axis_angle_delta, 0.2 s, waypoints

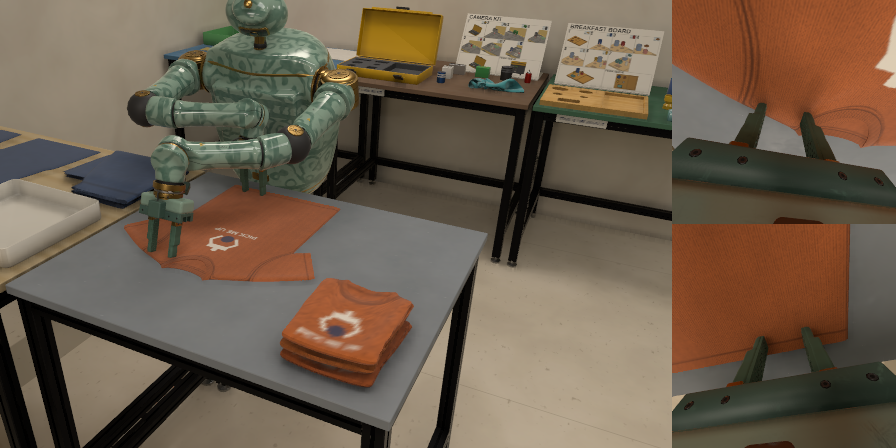R 346 92 16, -1 0 -100, 0 -100 0, 45. L 729 90 17, 31 0 -95, -1 100 0, 45. Base. Camera 1633 915 686, -81 -36 -45, -42 91 3

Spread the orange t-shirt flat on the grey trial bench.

right position: 0.1 0.0 0.3
left position: 0.1 0.0 0.0; rotation: -0.08 0.99 -0.10 0.1
base: 0.0 0.0 0.0
